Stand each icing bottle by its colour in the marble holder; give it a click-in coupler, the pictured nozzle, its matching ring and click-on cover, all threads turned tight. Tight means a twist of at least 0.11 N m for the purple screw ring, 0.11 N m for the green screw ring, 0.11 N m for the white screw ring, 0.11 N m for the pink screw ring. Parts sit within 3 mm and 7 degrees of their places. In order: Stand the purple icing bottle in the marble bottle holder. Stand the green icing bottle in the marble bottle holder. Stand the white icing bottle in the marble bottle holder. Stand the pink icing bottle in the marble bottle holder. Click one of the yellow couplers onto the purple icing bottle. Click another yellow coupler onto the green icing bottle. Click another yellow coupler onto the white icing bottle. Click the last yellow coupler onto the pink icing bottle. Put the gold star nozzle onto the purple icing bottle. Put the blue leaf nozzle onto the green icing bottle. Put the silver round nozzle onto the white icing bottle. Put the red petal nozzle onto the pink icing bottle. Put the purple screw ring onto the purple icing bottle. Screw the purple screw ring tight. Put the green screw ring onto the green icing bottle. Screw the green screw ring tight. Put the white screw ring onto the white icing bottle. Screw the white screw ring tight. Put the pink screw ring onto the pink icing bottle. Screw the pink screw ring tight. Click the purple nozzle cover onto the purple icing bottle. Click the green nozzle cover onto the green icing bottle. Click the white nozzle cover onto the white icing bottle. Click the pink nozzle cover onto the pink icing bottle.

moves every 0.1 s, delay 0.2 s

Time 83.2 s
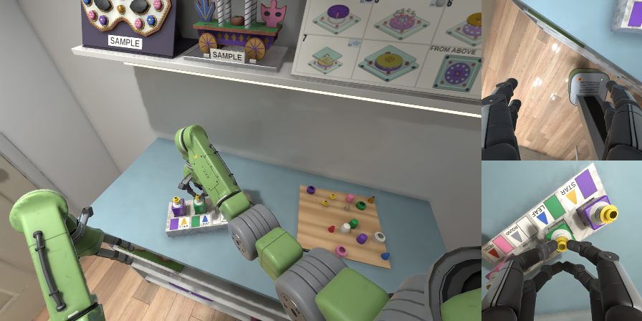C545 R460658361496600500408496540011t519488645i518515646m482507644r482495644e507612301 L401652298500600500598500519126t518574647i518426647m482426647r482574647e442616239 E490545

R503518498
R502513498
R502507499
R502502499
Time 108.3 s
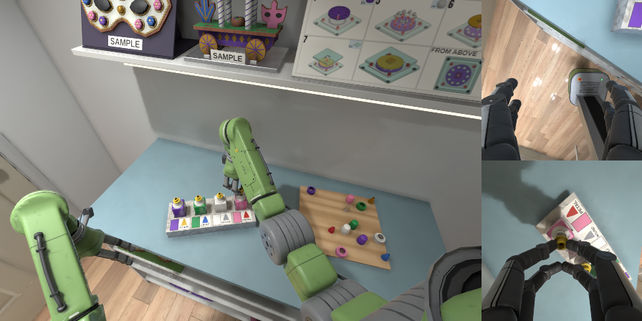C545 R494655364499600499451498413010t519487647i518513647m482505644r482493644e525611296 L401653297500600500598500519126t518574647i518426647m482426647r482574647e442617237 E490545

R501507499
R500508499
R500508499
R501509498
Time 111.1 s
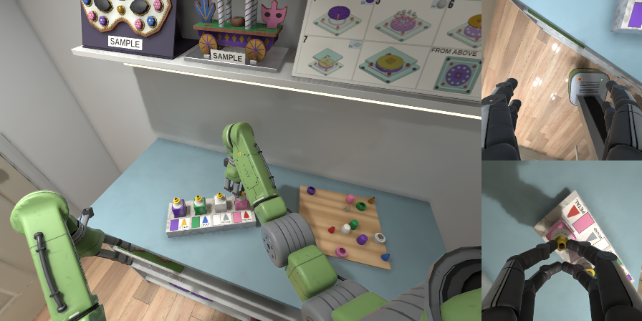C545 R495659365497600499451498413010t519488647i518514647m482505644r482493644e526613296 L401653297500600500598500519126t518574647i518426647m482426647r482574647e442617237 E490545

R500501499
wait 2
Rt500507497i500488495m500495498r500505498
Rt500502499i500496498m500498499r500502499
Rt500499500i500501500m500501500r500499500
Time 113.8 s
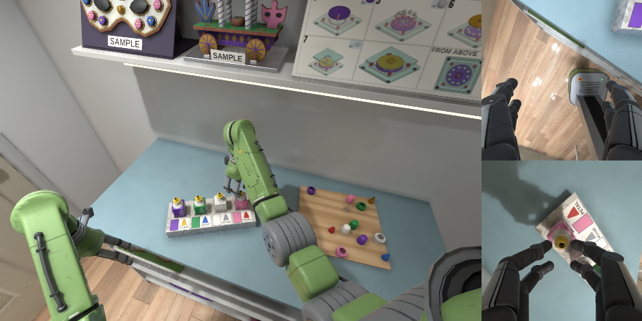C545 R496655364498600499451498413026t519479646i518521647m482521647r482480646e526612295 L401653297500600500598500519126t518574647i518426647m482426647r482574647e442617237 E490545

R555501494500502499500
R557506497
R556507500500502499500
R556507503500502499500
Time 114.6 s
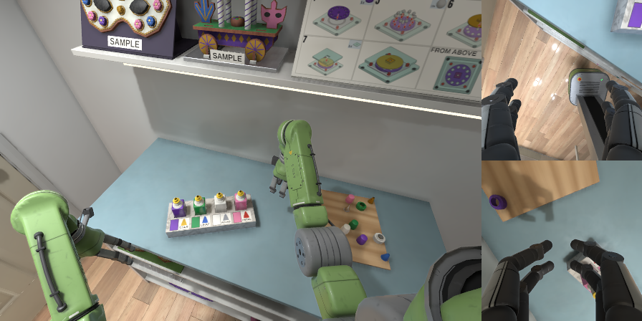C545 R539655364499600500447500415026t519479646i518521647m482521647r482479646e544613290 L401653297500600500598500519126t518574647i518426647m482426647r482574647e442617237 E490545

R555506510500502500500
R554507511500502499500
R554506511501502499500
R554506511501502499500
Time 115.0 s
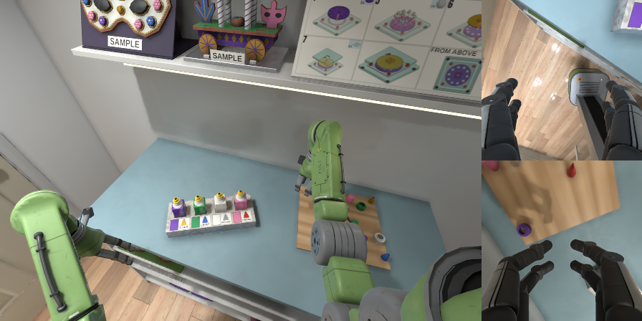C545 R563658368499600499444499417026t519479646i518521647m482521647r482479646e553613294 L401653297500600500598500519126t518574647i518426647m482426647r482574647e442617237 E490545

R553504511501502499500
R553499511501502499500
R553493511501502499500
R551488510501502500500
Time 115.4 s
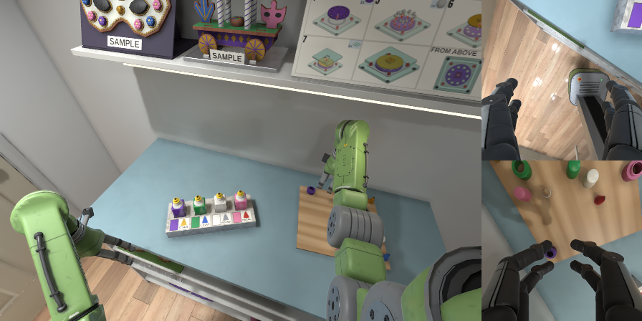C545 R586661374499600499442499419026t519479646i518521647m482521647r482479646e564610301 L401653297500600500598500519126t518574647i518426647m482426647r482574647e442617237 E490545

R549485509501502500500
R543485507
R535487505501501499500
R525491503
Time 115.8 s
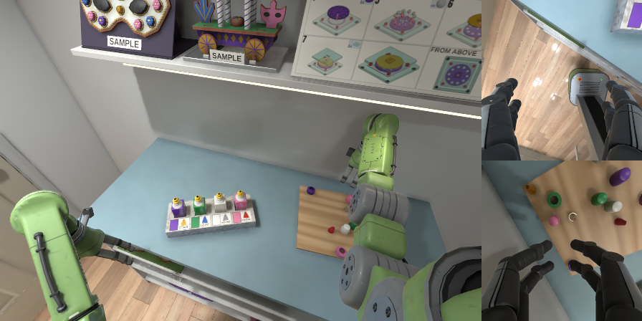C545 R608657379499600499439499420026t519479646i518521647m482521647r482479646e576599309 L401652297500600500598500519126t518574647i518426647m482426647r482574647e441617237 E490545

R516493502
R508495500
hold
hold
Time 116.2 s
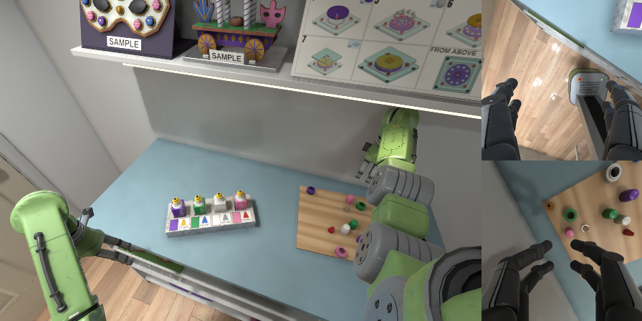C545 R620654381499600500439499421026t519479646i518521647m482521647r482479646e584590313 L401652297500600500598500519126t518574647i518426647m482426647r482574647e441617237 E490545

R498499499
hold
B500499500
B495492502
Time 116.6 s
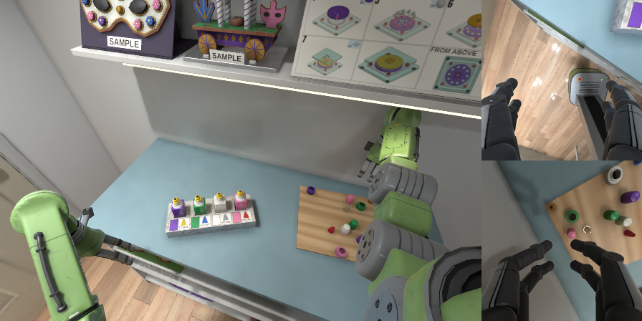C545 R621653381499600500439500421026t519479646i518521647m482521647r482479646e584589313 L401652297500600500598500519126t518574647i518426647m482426647r482574647e441617237 E490545

B488479504
B481468507
B479464507
B482469506
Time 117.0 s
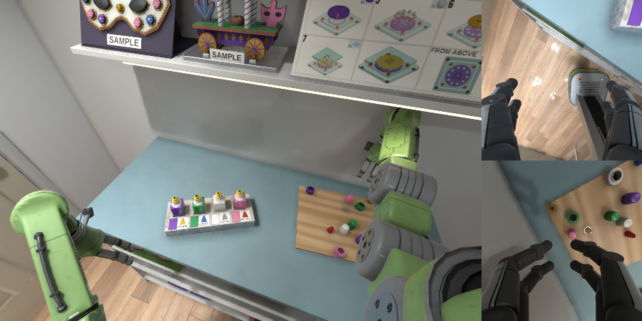C545 R622652381500600500439500421026t519479646i518521647m482521647r482479646e587589312 L402653297501600500598499519126t518574647i518426647m482426647r482574647e445617236 E490545

B489480503
hold
hold
hold
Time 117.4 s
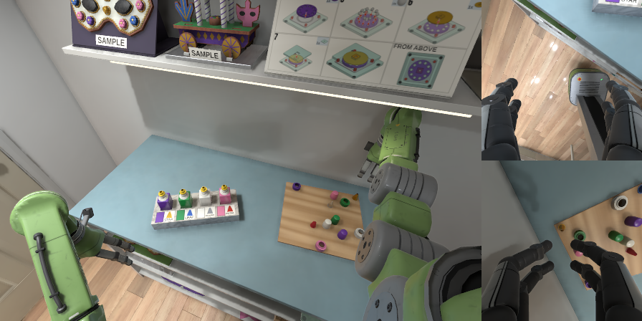C545 R619654382498600501439500421026t519479646i518521647m482521647r482479646e580590315 L399651298499600500598501519126t518574647i518426647m482426647r482574647e437618239 E490545

hold
R505500495500501500500
hold
hold
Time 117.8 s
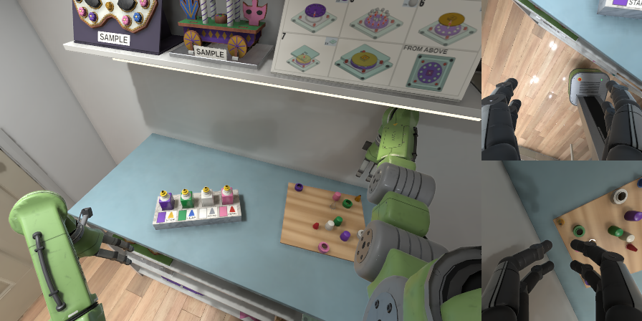C545 R621652381500600500439500421026t519479646i518521647m482521647r482479646e586589312 L402654297501600500598499519126t518574647i518426647m482426647r482574647e444617236 E490545

hold
hold
hold
R497500499 L497503499
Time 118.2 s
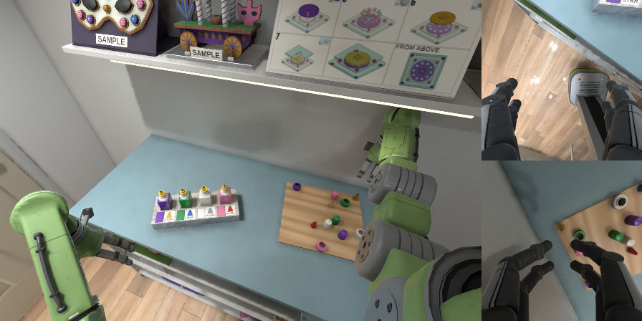C545 R620654381499600500438500421026t519479646i518521647m482521647r482479646e582590314 L401652297499600500598501519126t518574647i518426647m482426647r482574647e440617238 E490545

R500506497e501507500 L500507498e500508500
R502514496e501515500 L502514497e500515500
R501522497e500520501 L502521498e500522501
R500525499e500522501 L500525499e499525501
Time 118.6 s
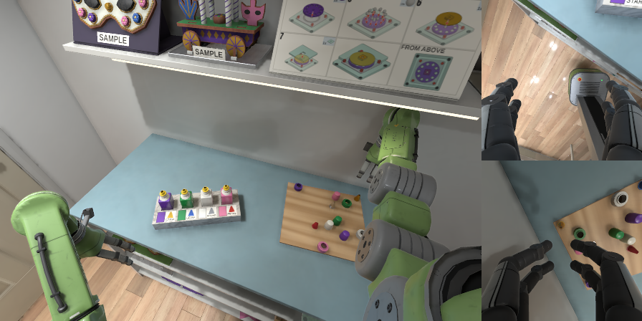C545 R621654381500600500438500421026t519479646i518521647m482521647r482479646e585590313 L401653297500600500598500519126t518574647i518426647m482426647r482574647e442619237 E490545

R498525500e500523501 L498526500e499525501
R498521500e500522501 L498523500e499523501
R498519499e500522501 L499522499e500522501
R499520498e500522500 L500522498e500522500
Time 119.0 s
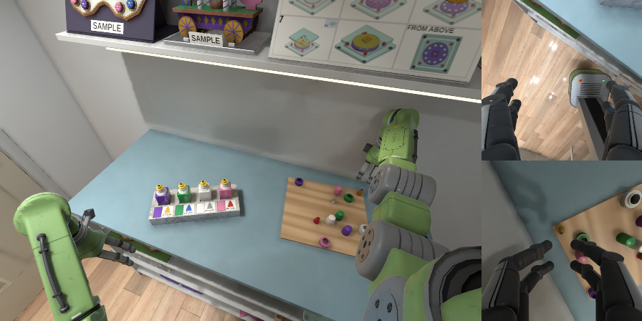C545 R621655381500600500438500421026t519479646i518521647m482521647r482479646e584590313 L401654297500600500598500519126t518574647i518426647m482426647r482574647e441619237 E490545

R500519497e500521500 L500520498e500521501
R500513498e500518500 L500514498e499516502
R499505499e500509501 L499506499e499508502
hold
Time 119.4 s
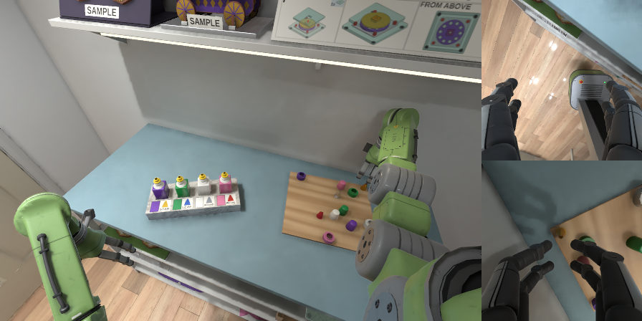C545 R621655381500600500438500421026t519479646i518521647m482521647r482479646e584590313 L401654297500600500598500519126t518574647i518426647m482426647r482574647e442619237 E490545

hold
hold
hold
R500507498
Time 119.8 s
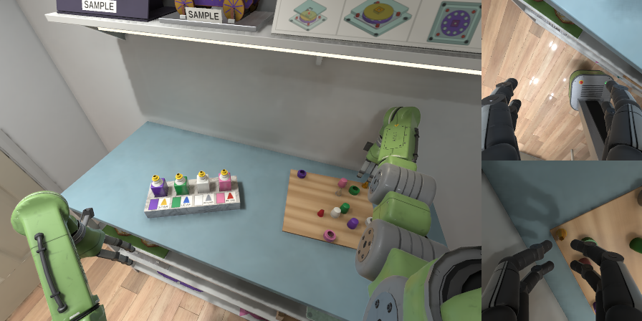C545 R621654381500600500438500421026t519479646i518521647m482521647r482479646e584590313 L401653297500600500598500519126t518574647i518426647m482426647r482574647e441618237 E490545

R500516497
R499522497
R499522498
R499518499
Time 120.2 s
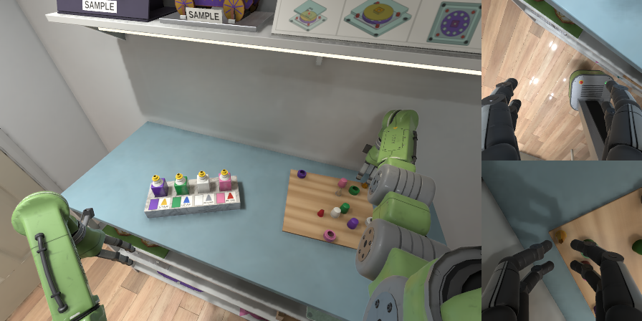C545 R621657381500600500438500421026t519479646i518521647m482521647r482479646e584591313 L401653297500600500598500519126t518574647i518426647m482426647r482574647e441618237 E490545

R499513499
R499506498
R499501498
hold
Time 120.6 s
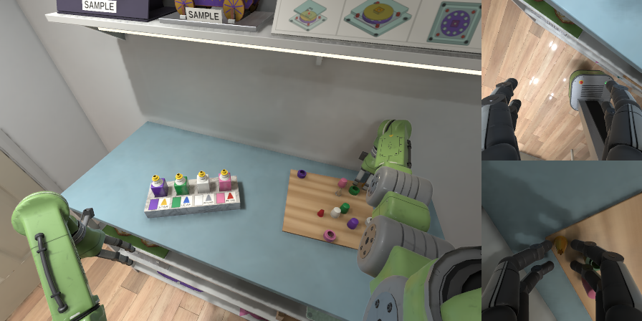C545 R621666381500600500438500421026t519479646i518521647m482521647r482479646e584593314 L401653297500600500598500519126t518574647i518426647m482426647r482574647e441618237 E490545

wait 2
Rt500502500i500497500m500498500r500502500
Rt500505500i500495500m500495500r500504500
Ri500495500
Rt500505500i500495500m500495500r500504500
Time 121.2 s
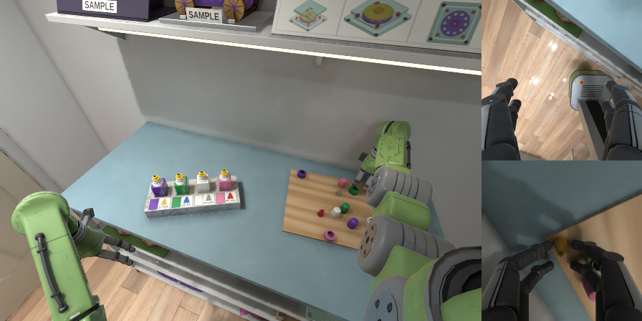C545 R621666381500600500438500421026t519479646i518521647m482521646r482480646e584593314 L401653297500600500598500519126t518574647i518426647m482426647r482574647e441618237 E490545

Rt500504500i500496500m500496500r500504500
Rt500502499i500495498m500496499r500503499
Rt500505497i500490496m500493497r500507497
Rt500508496i500486494m500489495r500511495
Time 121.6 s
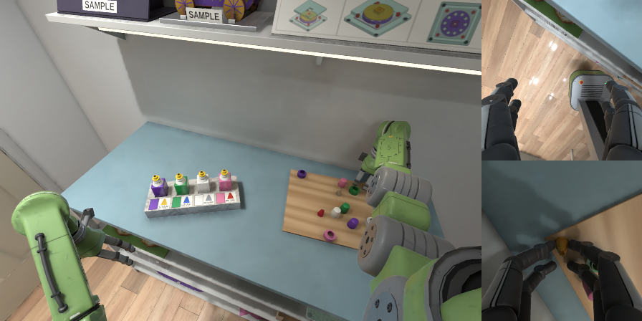C545 R621666381500600500438500421017t519484647i518517647m482515647r482484646e584593314 L401653297500600500598500519126t518574647i518426647m482426647r482574647e442618237 E490545

hold
Rt500509497r500506498
Rt500506498i500492497m500500501r500499501
Rt500503499i500495499m500504502r500495502
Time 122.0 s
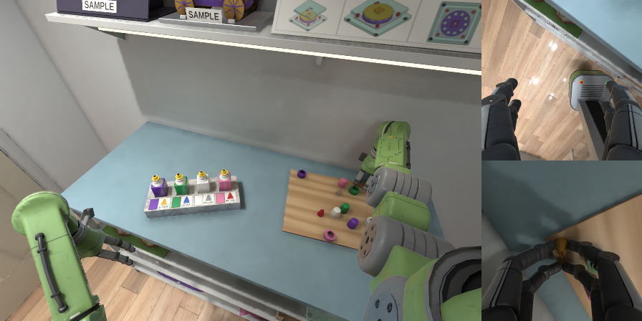C545 R621666381500600500438500421014t519485646i518515646m482506643r482493642e584593313 L401653297500600500598500519126t518574647i518426647m482426647r482574647e441618237 E490545

Rr500496502
hold
hold
R498499498
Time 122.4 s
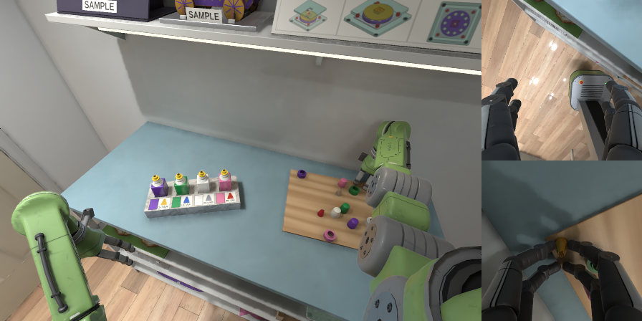C545 R621666381500600500438500421015t519485646i518515646m482509644r482490644e584593313 L401653297500600500598500519126t518574647i518426647m482426647r482574647e441618237 E490545

hold
hold
R498489497
R496478497
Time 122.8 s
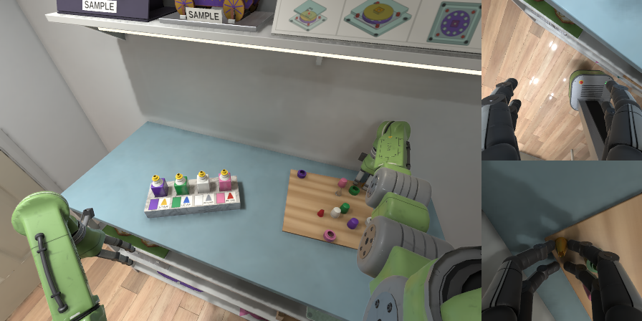C545 R621666381500600500438500421015t519484646i518515646m482510645r482489645e584594313 L401653297500600500598500519126t518574647i518426647m482426647r482574647e441618237 E490545

R488470495500498499500t500505499m500499500r500501500
R477468490500496499500i500493497m500498499r500502499
R464475485500493500500t500506498i500491497m500497499r500503499
R454482483500491501500t500507497i500490496m500496498r500504498
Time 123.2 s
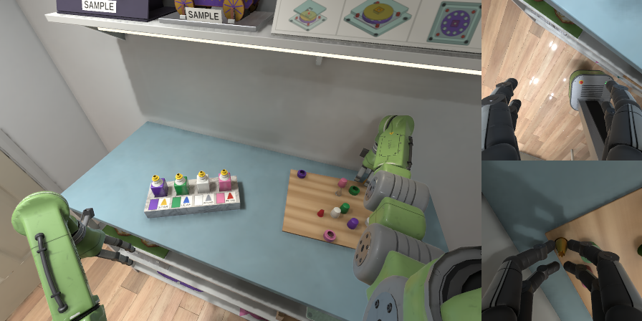C545 R619659380500600500439500421015t519484646i518515646m482510645r482489645e582595311 L401653297500600500598500519126t518574647i518426647m482426647r482574647e441618237 E490545

R449488483499490501500t500508497i500489496m500495498r500504498
R447489484499490500500t500509497i500487495m500495498r500505498
R447490485499490500500
R447491486499490501500i500486495m500496498
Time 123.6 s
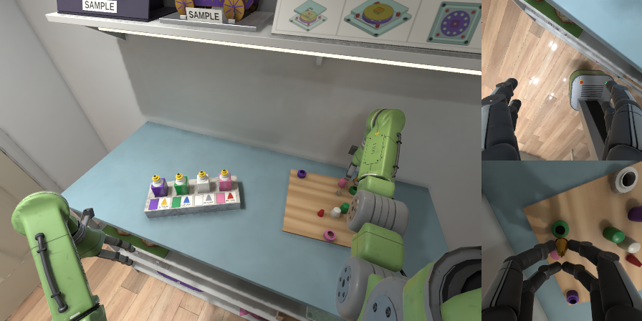C545 R602650374501600501449501414014t519485646i518515646m482507643r482492643e572603303 L401653297500600500598500519126t518574647i518426647m482426647r482574647e442618237 E490545

R447491488499489501500
R447491489499489501500
R447491490499489501500
R447491491499489500500
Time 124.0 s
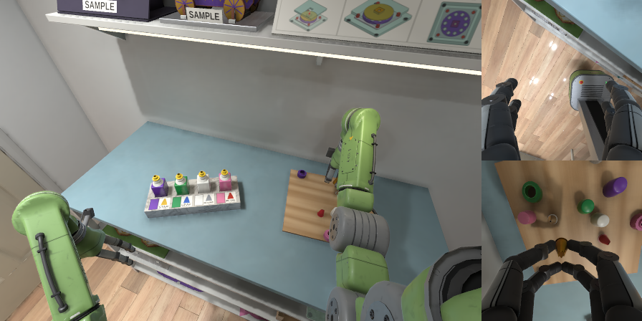C545 R579646368501600501462501407013t519485646i518515646m482506643r482493643e560606295 L401653297500600500598500519126t518574647i518426647m482426647r482574647e442618237 E490545

R447491491499488500500
R447491492499488501500i500489497m500498500r500502500
R447491493499489501500t500509496i500488496m500497499r500503499 L500499499
R447490493500489500500t500508497i500489496m500498499r500502499
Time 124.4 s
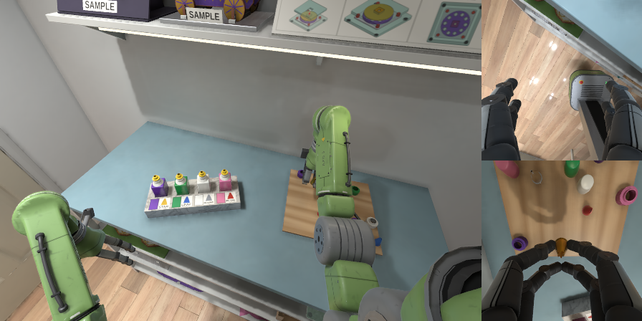C545 R557642364501600501478501402013t519485646i518515646m482506643r482493643e550605290 L401653297500600500598500519126t518574647i518426647m482426647r482574647e442618237 E490545

R447490494500489501500t500505498i500493497m500502500r500498500
R448491494500489501500t500504499i500494498m500503501r500497501
R448490495500489501500i500493498m500502501r500498501
R447490495500488500500i500493498
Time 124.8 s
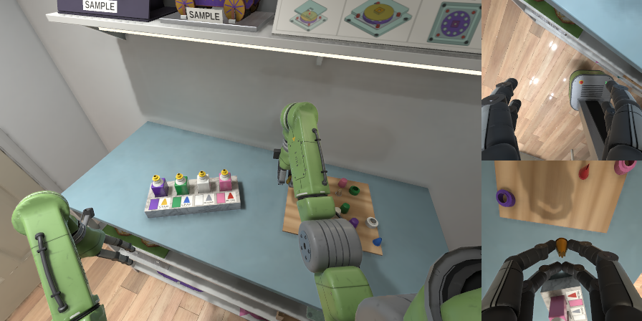C545 R534639361501600501495501400014t519486646i518515647m482506643r482492643e542602288 L401653297500600500598500519126t518574647i518426647m482426647r482574647e442618237 E490545

R447490496500488501500
R448490495500489501500
R448490495500489501500t500505498
R448490496500489501500
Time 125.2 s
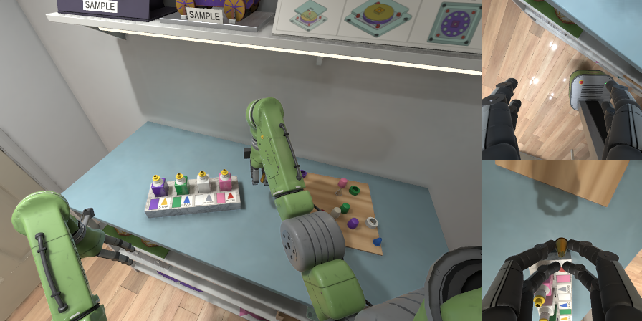C545 R511635359501600501512501401014t519485647i518515647m482508644r482490644e532599289 L401653297500600500598500519126t518574647i518426647m482426647r482574647e442618237 E490545

R448491496500489501500
R448491496500489500500t500506498i500491497m500498500r500502500
R448493495500489500500t500507497i500490496m500497499r500503499
R448494495501490501500t500508497i500488495m500496498r500504498
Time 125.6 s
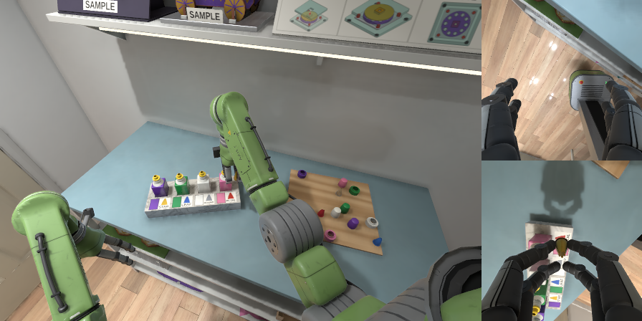C545 R488631357500600500528500404014t519485647i518516647m482508644r482490644e522594293 L401653297500600500598500519126t518574647i518426647m482426647r482574647e442618237 E490545

R448495495501490501500i500487495m500496498r500504498
R448495495501490501500t500509497i500486495m500495498r500505498
R450495494500490501500t500509496
R452496494500491502500
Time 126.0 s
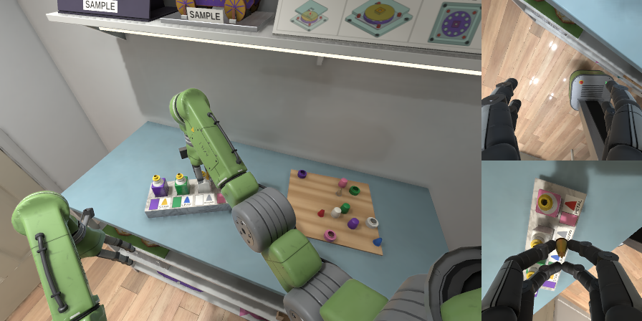C545 R465629355501600500543500410013t519486646i518515646m482506643r482493643e509590296 L401653297500600500598500519126t518574647i518426647m482426647r482574647e442618237 E490545

R459496495501492502500i500487495
R467496495501494501500
R476497496501496501500
R485498497501497501500
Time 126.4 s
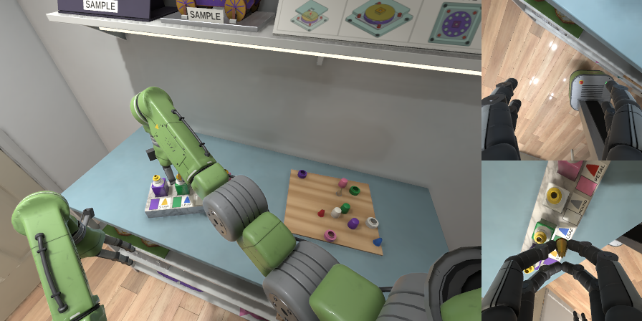C545 R445627352501600500555499416013t519486646i518515647m482506643r482493644e496585298 L402653297500600500598500519126t518574647i518426647m482426647r482574647e443618237 E490545

R493499498t500507497i500489496m500498499r500502499
Rt500505499i500493498m500502501r500498501
Rt500504499i500494498m500503501r500497501
hold
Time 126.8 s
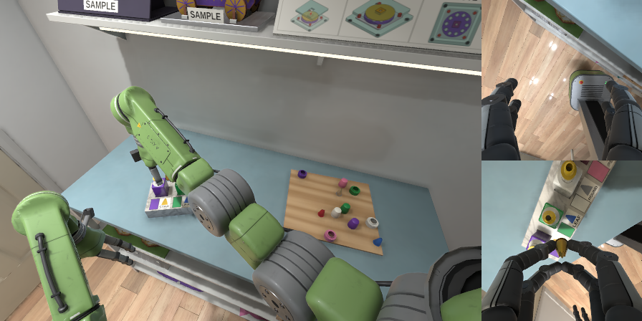C545 R437626351501600500559500419013t519486646i518515647m482506643r482493644e491581299 L402653297500600500598500519126t518574647i518426647m482426647r482574647e443618237 E490545

hold
Ri500494498
R503499500
R504499500
hold
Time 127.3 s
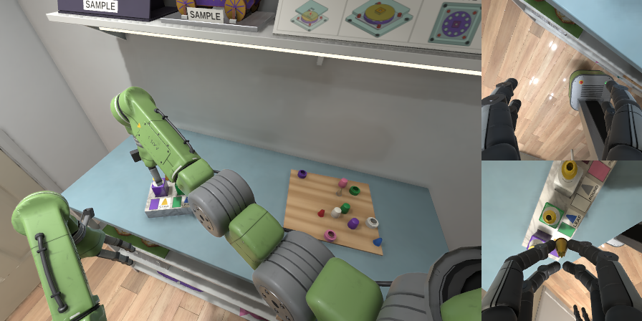C545 R436626351500600501559500419014t519485647i518515647m482508644r482490644e491582299 L402653297500600500598500519126t518574647i518426647m482426647r482574647e442618237 E490545

hold
R502499499
hold
B501501500
B505509499
B513522499
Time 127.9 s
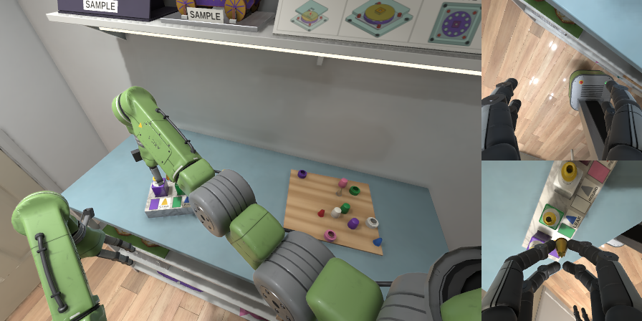C545 R437626352500600501559500419014t519485647i518515647m482509644r482490644e491582299 L402653297500600500598500519126t518574647i518426647m482426647r482574647e442618237 E490545

B520533499
B522535500
B518529500
B509515500
